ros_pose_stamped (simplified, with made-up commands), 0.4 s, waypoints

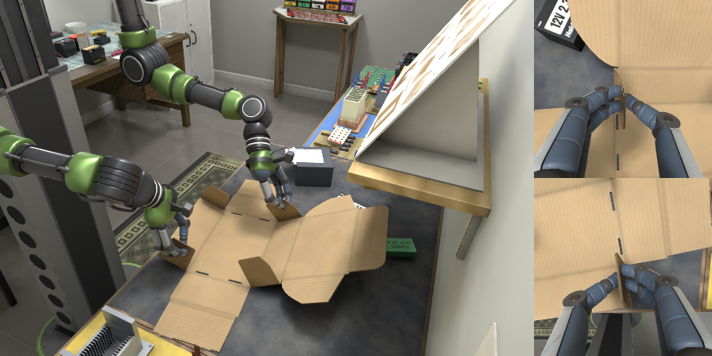R 408 -122 65, 29 1 -96, 2 -100 -1, 0, tips 0 -8 144, 12 5 145, -12 8 146. L 562 109 81, 48 -1 -88, 0 -100 2, 0, tips 0 6 145, 12 -9 147, -12 -7 145. Base. Camera 814 -631 691, -30 77 -57, 92 39 3
right_pose: {position: {x: 0.4081, y: -0.1220, z: 0.0649}, orientation: {x: -0.989, y: -0.008, z: -0.144, w: 0.006}}
right_gripper: {position: 0.0000}
right_thumb: {thumb_x: 0.0000, thumb_y: -0.0079, thumb_z: 0.1439}
right_index: {index_x: 0.0115, index_y: 0.0047, index_z: 0.1450}
right_middle: {middle_x: -0.0115, middle_y: 0.0079, middle_z: 0.1461}
left_pose: {position: {x: 0.5623, y: 0.1088, z: 0.0809}, orientation: {x: 0.969, y: 0.002, z: 0.246, w: 0.007}}
left_gripper: {position: 0.0000}
left_thumb: {thumb_x: 0.0000, thumb_y: 0.0065, thumb_z: 0.1450}
left_index: {index_x: 0.0115, index_y: -0.0092, index_z: 0.1466}
left_middle: {middle_x: -0.0115, middle_y: -0.0068, middle_z: 0.1452}
base: {forward: 0.0000, left: 0.0000, turn_left: 0.000}

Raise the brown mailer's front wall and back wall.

right_pose: {position: {x: 0.4293, y: -0.1209, z: 0.0605}, orientation: {x: -0.999, y: -0.004, z: -0.033, w: 0.001}}
right_thumb: {thumb_x: 0.0000, thumb_y: 0.0123, thumb_z: 0.1322}
right_index: {index_x: 0.0115, index_y: -0.0107, index_z: 0.1370}
right_middle: {middle_x: -0.0115, middle_y: -0.0118, middle_z: 0.1360}
left_pose: {position: {x: 0.5340, y: 0.1069, z: 0.0765}, orientation: {x: 0.918, y: 0.005, z: 0.397, w: 0.001}}
left_thumb: {thumb_x: 0.0000, thumb_y: -0.0163, thumb_z: 0.1312}
left_index: {index_x: 0.0115, index_y: 0.0117, index_z: 0.1357}
left_middle: {middle_x: -0.0115, middle_y: 0.0092, middle_z: 0.1382}
base: {forward: 0.0000, left: -0.0001, turn_left: 0.000}
